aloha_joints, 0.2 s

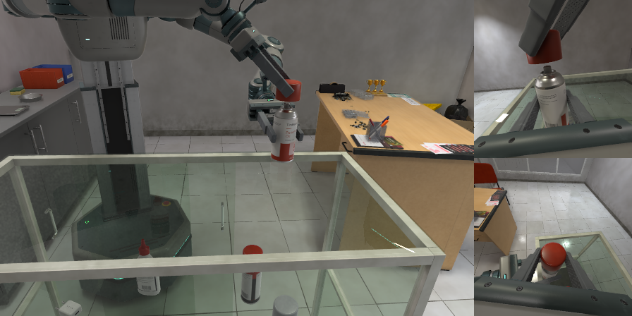R joints 90 -14 -91 50 -102 45 -162, 768 336 1070, 43 56 -71, 79 -62 -1, 60. L joints 47 57 -70 99 156 26 94, 784 333 950, 95 -24 -21, -24 -97 0, 61. Torso joints 748. Camera 1392 -116 1233, -81 41 -42, 44 90 2
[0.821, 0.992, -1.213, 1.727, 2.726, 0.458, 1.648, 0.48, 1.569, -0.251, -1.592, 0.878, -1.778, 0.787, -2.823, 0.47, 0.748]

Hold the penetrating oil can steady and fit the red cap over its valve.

[0.821, 0.992, -1.213, 1.728, 2.727, 0.458, 1.648, 0.32, 1.558, -0.245, -1.600, 0.887, -1.789, 0.776, -2.815, 0.31, 0.748]
